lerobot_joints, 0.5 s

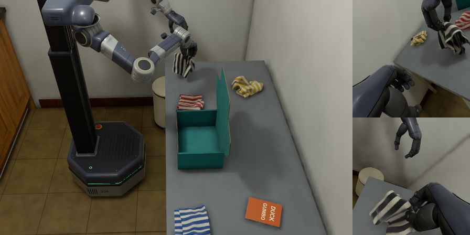R joints 27 70 -82 80 84 -57 -24, 525 8 948, 1 4 -100, 34 94 4, 0, tips 16 43 122, 21 58 125, 4 58 124, -13 54 122, -28 56 109. L joints 71 96 -117 106 79 -18 12, 488 251 942, 12 -7 -99, -86 49 -14, 43, tips 15 -18 124, 21 -76 125, 4 -76 125, -12 -76 122, -27 -78 109. Torso joints 610. Base. Camera 448 -1612 2044, 1 72 -69, 100 -2 0
{"right_j1.pos": 27.3, "right_j2.pos": 69.9, "right_j3.pos": -82.4, "right_j4.pos": 80.1, "right_j5.pos": 83.7, "right_j6.pos": -56.6, "right_j7.pos": -23.6, "right_grip.pos": 0, "right_thumb_x.pos": 15.7, "right_thumb_y.pos": 42.7, "right_thumb_z.pos": 122.1, "right_index_x.pos": 20.9, "right_index_y.pos": 57.8, "right_index_z.pos": 124.7, "right_middle_x.pos": 3.7, "right_middle_y.pos": 58.2, "right_middle_z.pos": 124.3, "right_ring_x.pos": -12.6, "right_ring_y.pos": 54.3, "right_ring_z.pos": 121.6, "right_little_x.pos": -27.8, "right_little_y.pos": 56.1, "right_little_z.pos": 109.3, "left_j1.pos": 71.0, "left_j2.pos": 95.9, "left_j3.pos": -116.9, "left_j4.pos": 105.7, "left_j5.pos": 78.6, "left_j6.pos": -18.0, "left_j7.pos": 12.4, "left_grip.pos": 44, "left_thumb_x.pos": 15.0, "left_thumb_y.pos": -18.2, "left_thumb_z.pos": 124.5, "left_index_x.pos": 21.0, "left_index_y.pos": -75.7, "left_index_z.pos": 125.4, "left_middle_x.pos": 4.1, "left_middle_y.pos": -75.9, "left_middle_z.pos": 125.2, "left_ring_x.pos": -12.5, "left_ring_y.pos": -76.3, "left_ring_z.pos": 121.6, "left_little_x.pos": -27.1, "left_little_y.pos": -78.1, "left_little_z.pos": 109.5, "t1.pos": 610.4, "forward.pos": 0.0, "left.pos": 0.0, "turn_left.pos": 0.0}

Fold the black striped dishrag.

{"right_j1.pos": 29.7, "right_j2.pos": 72.3, "right_j3.pos": -83.1, "right_j4.pos": 78.9, "right_j5.pos": 76.2, "right_j6.pos": -53.5, "right_j7.pos": -7.8, "right_grip.pos": 0, "right_thumb_x.pos": 16.1, "right_thumb_y.pos": 48.8, "right_thumb_z.pos": 119.9, "right_index_x.pos": 20.2, "right_index_y.pos": 52.2, "right_index_z.pos": 122.6, "right_middle_x.pos": 3.8, "right_middle_y.pos": 56.1, "right_middle_z.pos": 123.3, "right_ring_x.pos": -12.6, "right_ring_y.pos": 54.2, "right_ring_z.pos": 121.6, "right_little_x.pos": -27.7, "right_little_y.pos": 56.1, "right_little_z.pos": 109.4, "left_j1.pos": 71.0, "left_j2.pos": 95.9, "left_j3.pos": -116.9, "left_j4.pos": 105.7, "left_j5.pos": 78.7, "left_j6.pos": -18.0, "left_j7.pos": 12.3, "left_grip.pos": 44, "left_thumb_x.pos": 15.0, "left_thumb_y.pos": -18.1, "left_thumb_z.pos": 124.6, "left_index_x.pos": 21.0, "left_index_y.pos": -75.8, "left_index_z.pos": 125.4, "left_middle_x.pos": 4.2, "left_middle_y.pos": -75.9, "left_middle_z.pos": 125.2, "left_ring_x.pos": -12.5, "left_ring_y.pos": -76.4, "left_ring_z.pos": 121.6, "left_little_x.pos": -27.0, "left_little_y.pos": -78.3, "left_little_z.pos": 109.4, "t1.pos": 610.2, "forward.pos": 0.0, "left.pos": -0.1, "turn_left.pos": 0.0}
